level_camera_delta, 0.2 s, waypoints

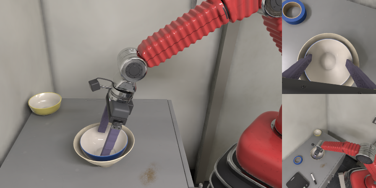R -100 545 629, -31 95 -5, -19 -1 98, 113. Camera 626, 2 51 86, 100 -3 0

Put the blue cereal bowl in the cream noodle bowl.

R501502499500500500490
